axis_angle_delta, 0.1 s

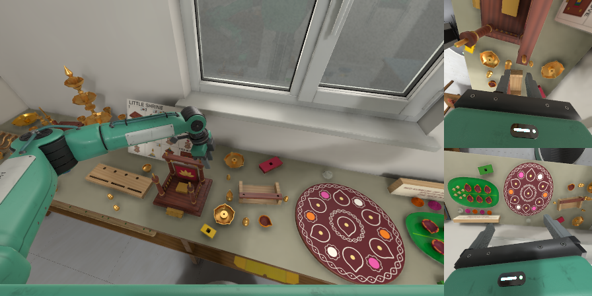R 393 -588 517, 0 0 -100, 0 100 0, 110. L 591 52 202, -4 -19 -98, 98 -19 -1, 34. Base. Head 0 47. Camera 135 -2 774, 68 0 -73, 0 -100 0

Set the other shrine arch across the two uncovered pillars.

right position: 0.0 0.0 0.0
left position: -1.5 -4.9 -1.2; rotation: -0.21 -0.21 0.96 2.1
base: 0.0 0.0 0.0
head: -0.1 0.0
